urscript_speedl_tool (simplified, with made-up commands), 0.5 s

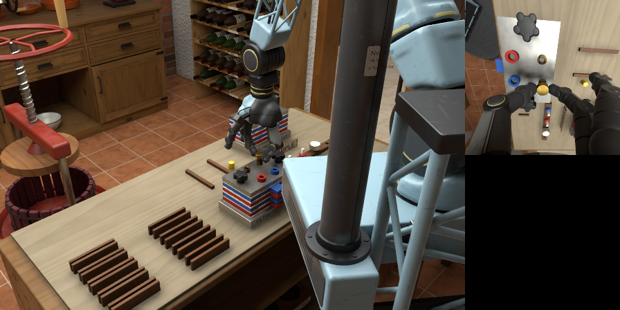R 70 648 1108, -1 100 3, -69 -3 72, 20, tips 0 -22 176, 30 96 176, 0 21 178, -30 96 175. Base. Camera 810, 0 51 86, 100 1 0

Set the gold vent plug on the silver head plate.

speedl(in_tool([0.001, 0.001, 0.000, 0.04, -0.05, 1.99]), a=5)
rq_move(248)
set_thumb([0.000, -0.001, 0.000])
set_index([0.000, -0.002, 0.000])
set_middle([0.000, 0.002, 0.000])
set_ring([0.000, 0.000, 0.000])
set_base([0.000, 0.000, 0.000])
